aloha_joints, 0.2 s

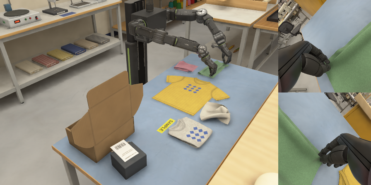R joints 96 20 -116 64 81 -42 44, 692 -110 23, -2 0 -100, 98 17 -3, 0, tips 10 39 104, 19 46 107, 2 39 106, -10 39 102, -23 40 91. L joints 96 21 -116 64 78 -44 50, 694 119 23, -3 0 -100, -100 9 3, 0, tips 13 -36 103, 18 -48 105, 3 -46 104, -10 -41 102, -24 -44 92. Torso joints 616. Base. Camera 1308 -1591 882, -56 63 -55, 76 64 -4
[1.667, 0.359, -2.027, 1.112, 1.360, -0.763, 0.871, 0.00, 0.013, -0.036, 0.103, 0.018, -0.048, 0.105, 0.003, -0.046, 0.104, -0.010, -0.041, 0.102, -0.024, -0.044, 0.092, 1.668, 0.356, -2.030, 1.110, 1.409, -0.727, 0.769, 0.00, 0.010, 0.039, 0.104, 0.019, 0.046, 0.107, 0.002, 0.039, 0.106, -0.010, 0.039, 0.102, -0.023, 0.040, 0.091, 0.616, 0.000, 0.000, 0.000]

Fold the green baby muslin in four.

[1.648, 0.325, -2.001, 1.020, 1.428, -0.792, 0.774, 0.00, 0.014, -0.048, 0.098, 0.017, -0.038, 0.101, 0.004, -0.042, 0.103, -0.010, -0.041, 0.102, -0.024, -0.044, 0.092, 1.644, 0.319, -2.000, 1.012, 1.479, -0.759, 0.668, 0.00, 0.015, 0.058, 0.096, 0.016, 0.032, 0.101, 0.004, 0.033, 0.102, -0.010, 0.039, 0.102, -0.023, 0.040, 0.091, 0.616, 0.000, 0.000, 0.000]
